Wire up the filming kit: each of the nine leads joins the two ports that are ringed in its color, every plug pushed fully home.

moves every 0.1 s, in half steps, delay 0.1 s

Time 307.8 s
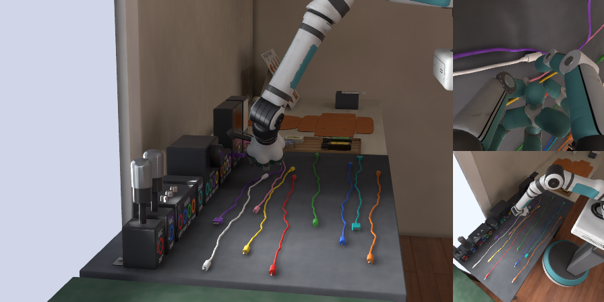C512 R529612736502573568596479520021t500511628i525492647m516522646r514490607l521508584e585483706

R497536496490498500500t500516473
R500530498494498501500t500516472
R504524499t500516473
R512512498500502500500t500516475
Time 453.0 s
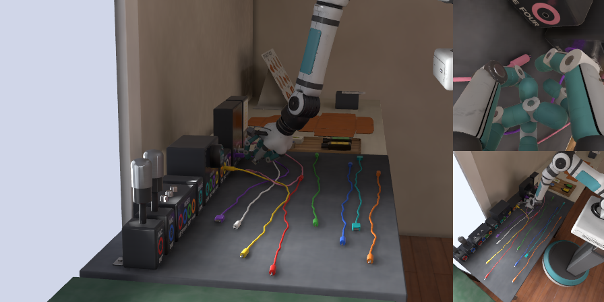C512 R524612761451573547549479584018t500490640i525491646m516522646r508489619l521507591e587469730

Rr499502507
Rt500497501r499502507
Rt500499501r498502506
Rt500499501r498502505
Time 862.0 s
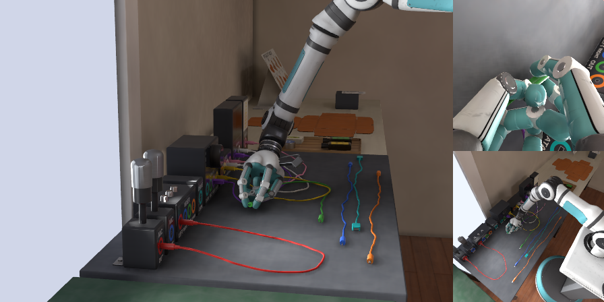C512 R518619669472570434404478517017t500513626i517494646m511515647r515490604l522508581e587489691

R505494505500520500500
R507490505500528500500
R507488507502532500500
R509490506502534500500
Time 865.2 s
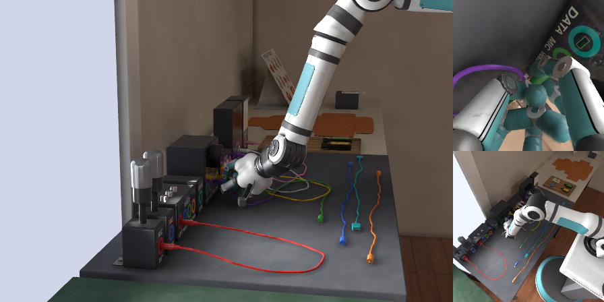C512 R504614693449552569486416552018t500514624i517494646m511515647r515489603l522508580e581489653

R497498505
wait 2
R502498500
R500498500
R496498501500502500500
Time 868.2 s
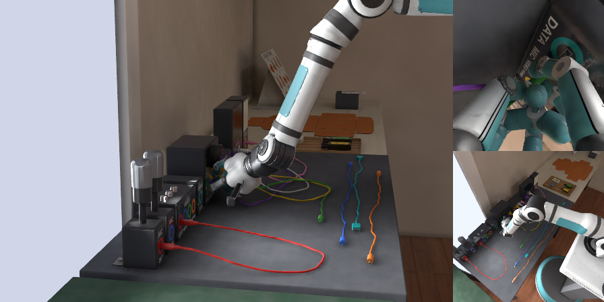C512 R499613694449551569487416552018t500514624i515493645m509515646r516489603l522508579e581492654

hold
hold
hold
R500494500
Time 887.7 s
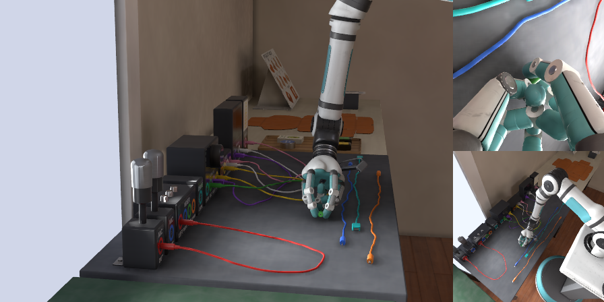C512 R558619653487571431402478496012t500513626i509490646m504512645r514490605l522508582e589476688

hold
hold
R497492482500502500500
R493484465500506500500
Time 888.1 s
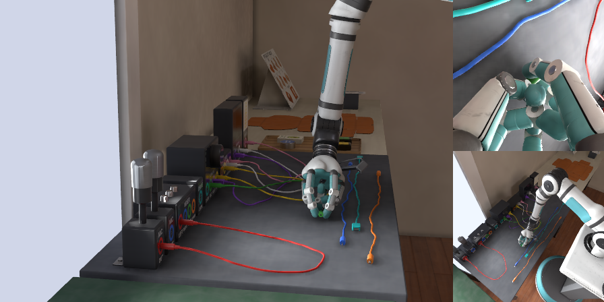C512 R558619653487571431402478496012t500513626i509490645m504512645r514490605l522508582e589476688

R491478451502508500500
R487476443502510500500
R484478438500514500500
R482480434500520502500
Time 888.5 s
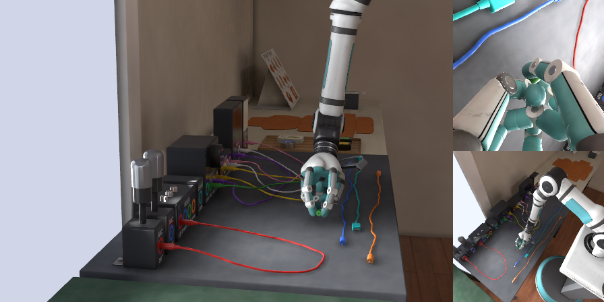C512 R555615643483572433402479502012t500513626i508490645m504512645r514490605l522508581e588471680

R481484430500526502500
R478486429500532500500
R476490435500534500500
R475492444502534500500
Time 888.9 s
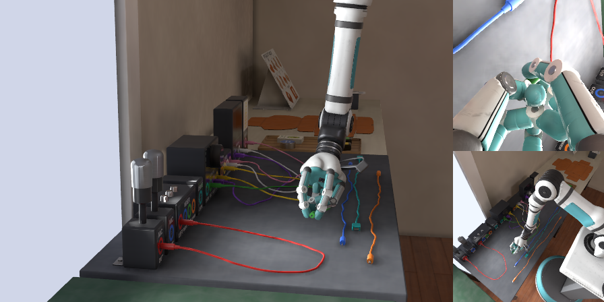C512 R549612626469572438405479523012t500513626i508490645m504512645r514490605l522508581e588466662

R477494453502536500500
R477494462500536500500
R478496470500536500500
R477498478500536500500
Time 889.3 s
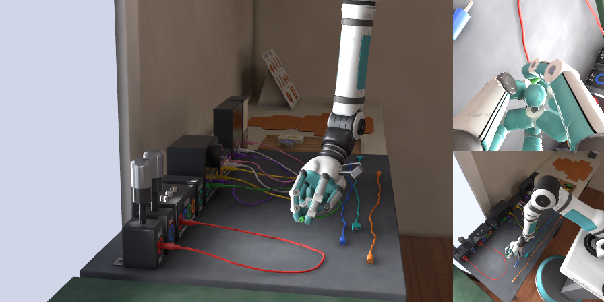C512 R544611617456573448412479544013t500513626i508490645m504512645r514490605l522508581e589465652

R476498482500536500500
R475498486500536500500
R476496490500536500500
R475496495502538500500
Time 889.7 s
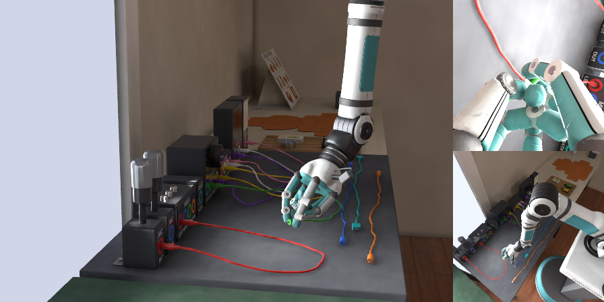C512 R538611613445574461427479565013t500513626i508490645m504512645r514490604l522508581e590465642

R473496497502538500500
R472498501502536500500
R471498508502536498500
R467498510500536498500
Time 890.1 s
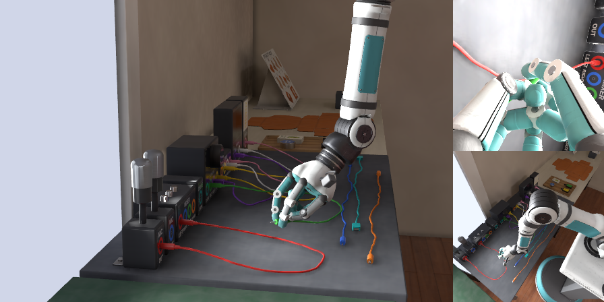C512 R531611613436575481450479584013t500513626i508490645m504512645r514490604l522508581e593465632

R465498517500536498500
R464498523501536496500
R459496530501536496500
R454498535499534496500
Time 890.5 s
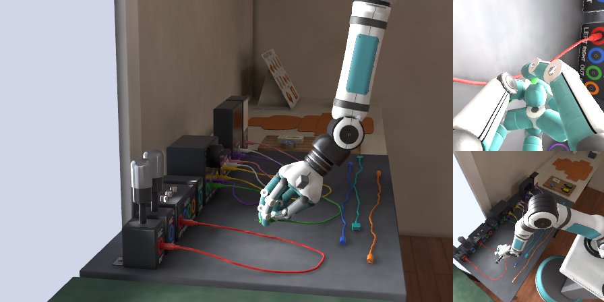C512 R523611616435576496471480593013t500513625i508490645m504512645r515490604l522508581e593466630

R448500538499532496500
R445500541499526496500
R444500539499518496500
R446500537499510496500
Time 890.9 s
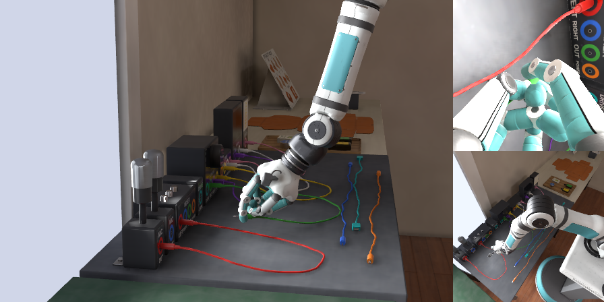C512 R510612625439579511493481598013t500513626i508490645m504512645r515490604l522508581e590471634

R449502534
R451500534500498500500
R457500530500496498500
R462500525500496498500
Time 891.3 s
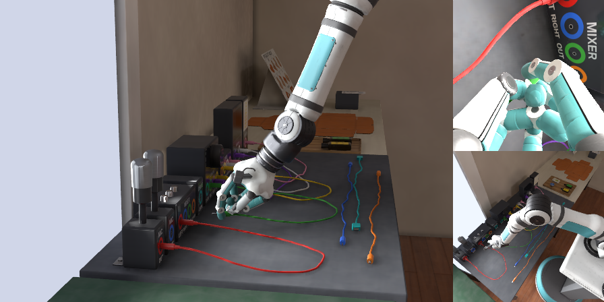C512 R499613633441580512495482598013t500513625i508490645m504512645r515490604l522508581e587475639

R478500514
hold
hold
hold
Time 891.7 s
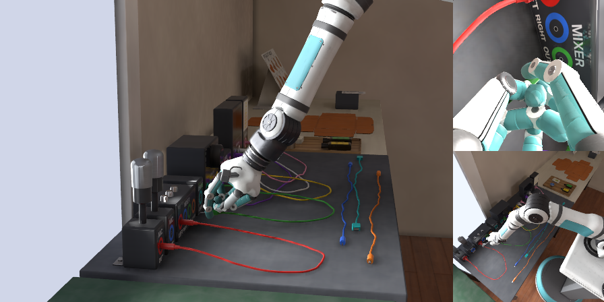C512 R495613635442580511493482598013t500513625i508490645m504512645r515490604l522508581e586477641

hold
R499498504502506510500
R495500505503510518500
R494502503504512520500
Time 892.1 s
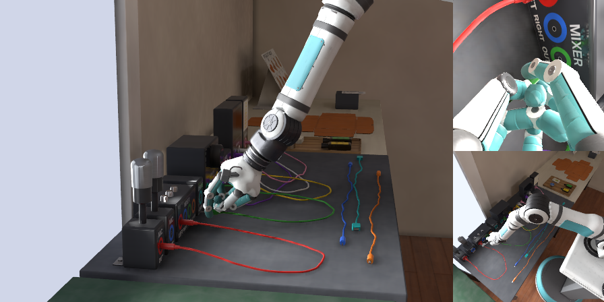C512 R494613635438577513497481598013t500514625i507490645m504512645r515490604l522508580e586478639

R494500503504512520500
R496498503
R500498502501502506500
hold
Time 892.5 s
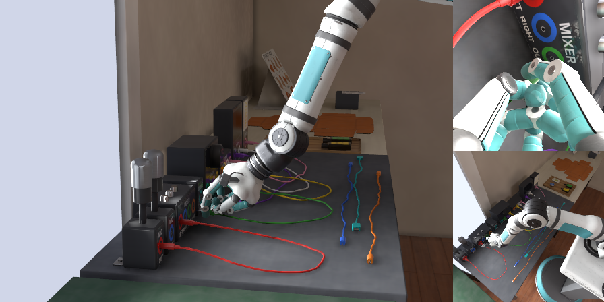C512 R492613636431570519505479598014t500514625i507490645m504512645r515489604l522508580e585481637

hold
hold
R498498502501500494500
R494496503500500488500
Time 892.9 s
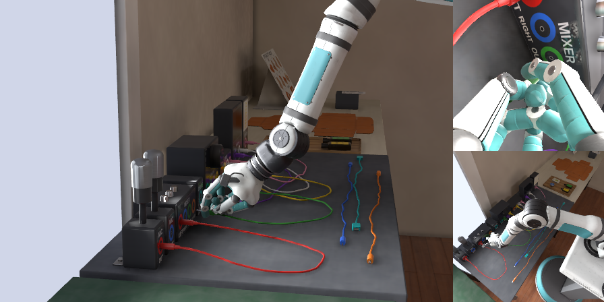C512 R493614636431570519505478597014t500514625i507490645m504512645r515490604l522508580e585481637

R493494503499500486500
R494496501497500486500
R494496499
R492496501499500496500
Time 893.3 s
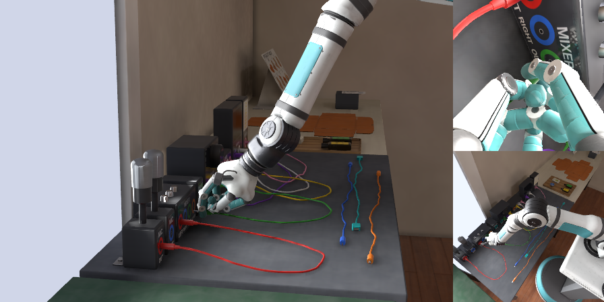C512 R491613636439577519503479598014t500514625i507490645m503512645r515489603l522508580e585481638

R493498503
R494498503
R498496502
R498494502
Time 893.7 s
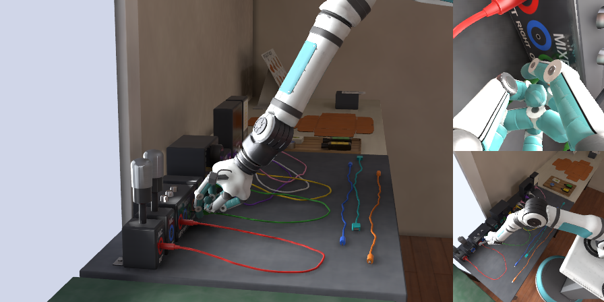C512 R489613636439577519503479598014t500514625i507490645m504512645r515490603l522508580e585482639

R499496504
R499498504
R499498504
R498498502
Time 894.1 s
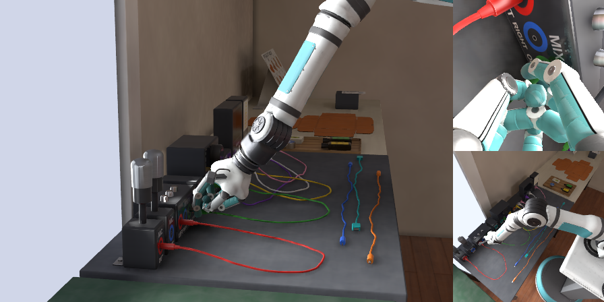C512 R488613636439577519503479598014t500514625i507490645m503512645r515489603l522508580e585482639

R498498500
hold
hold
hold
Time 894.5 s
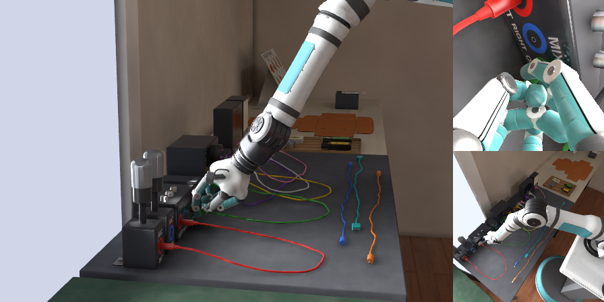C512 R488613636439577519503479598014t500514624i506490644m502512645r515489603l522508580e585482639

R496496503
R493496503
hold
hold
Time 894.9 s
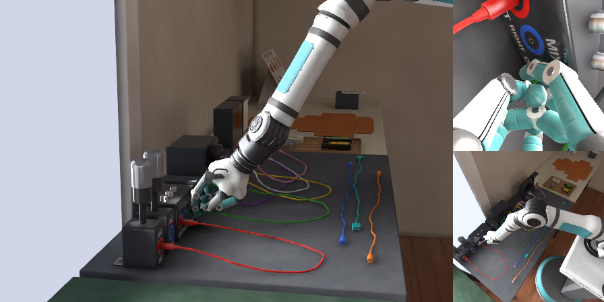C512 R487613637440577519503479598014t500514625i505490643m502512644r515489603l522508580e585483639

hold
R496496503501500504500
R494496503
R494496503501500504500
R494496503501500506500
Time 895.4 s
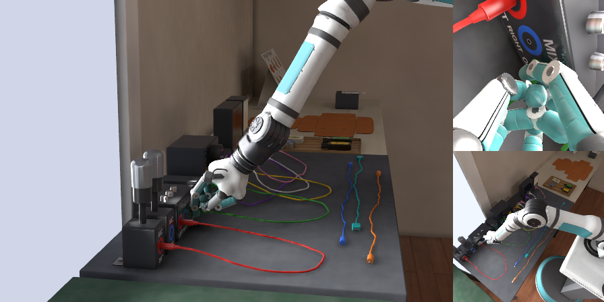C512 R486613637438576519504478598014t500514624i504490643m501512644r515489603l522508579e584483639

hold
hold
hold
R502496502
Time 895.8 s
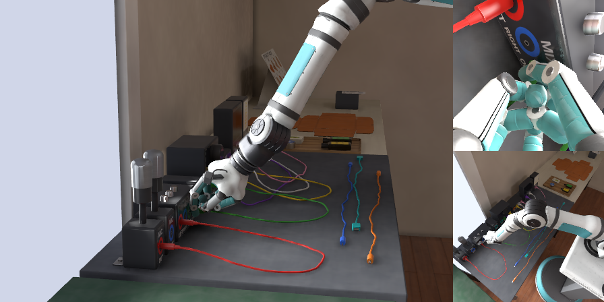C512 R486613637437575520504478597014t500515624i504490643m501512644r515489603l522508579e584484639

R504496501
R504496501
hold
hold
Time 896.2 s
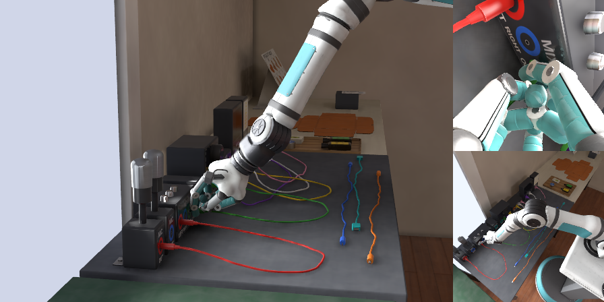C512 R486613637437575520504478597014t500515624i504490643m502512644r515489602l522508579e584483639

Ri510497501m506508500
hold
Ri510497500m506509500
Ri510498500m506508499
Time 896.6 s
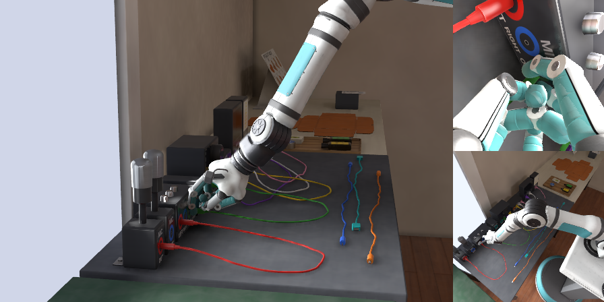C512 R486612637437575520504478597020t500515624i512487643m507519644r515489602l522508579e585483639

Rt500513478i511501500m508508500
Ri512503499m505505500
Ri514504501m507505502
R498496502t500513477i518503504m508506503
